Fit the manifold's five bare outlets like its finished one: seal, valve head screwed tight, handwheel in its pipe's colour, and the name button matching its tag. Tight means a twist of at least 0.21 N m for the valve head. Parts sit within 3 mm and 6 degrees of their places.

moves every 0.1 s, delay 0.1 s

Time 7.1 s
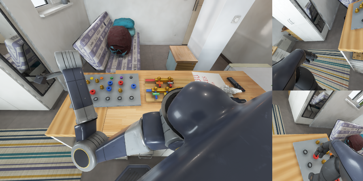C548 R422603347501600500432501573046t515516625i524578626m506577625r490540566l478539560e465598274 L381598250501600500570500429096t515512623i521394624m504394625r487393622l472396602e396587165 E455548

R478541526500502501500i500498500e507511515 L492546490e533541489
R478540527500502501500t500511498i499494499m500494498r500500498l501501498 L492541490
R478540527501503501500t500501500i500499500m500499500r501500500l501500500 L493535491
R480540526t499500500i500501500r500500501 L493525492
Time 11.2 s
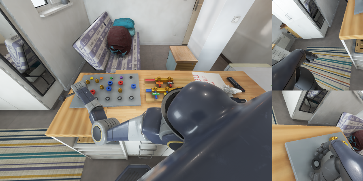C548 R402655369500600500436500577042t515518624i524576625m506575625r490540566l479539560e471605291 L373621242500600500570500429096t515512623i521394624m504394625r487393622l472396602e415605158 E455548

hold
hold
hold
hold
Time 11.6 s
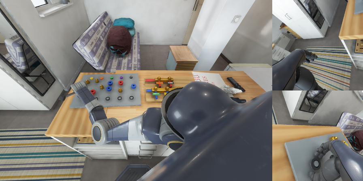C548 R402655369500600500436500577042t515518624i524575625m507576625r490540566l479539560e471605291 L373621242500600500570500429096t515512623i521394624m504394625r487393622l472396602e415605158 E455548

R501498499t500502500i500497500m499498500
R501497499t500510500i500490500m499490500
Rt500504500i500498500m500498500r500500499
R501498500500499500500i500498500m500498500r500500499
Rt500503500i500496500m500496500r499500500
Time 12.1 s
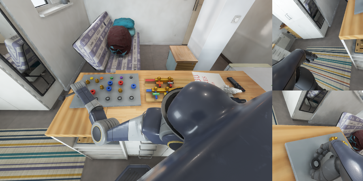C548 R402654369500600500436500577031t515524624i524570626m506570625r490540566l479539560e471605291 L373621242500600500570500429096t515512623i521394624m504394625r487393622l472396602e415605158 E455548

R502499500500499500500m500495500r500500501
Rm500495500
R502500500i500499499m500499499
R502500500500501500500t501506499i500498499m500498499r500500498l500500498
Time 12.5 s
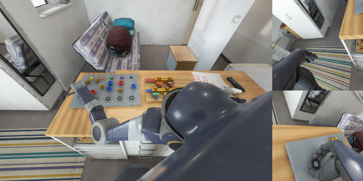C548 R402654369500600500435500576027t515525625i524566626m506567626r490540566l479539560e471605291 L373621242500600500570500429096t515512623i521394624m504394625r487393622l472396602e415605158 E455548

R502500500500502500500t501511497i499496499m500496498r500500497l501500497
hold
Rt500511497i499494499m500494498r500500497l501501497
Rm500493498r500500497
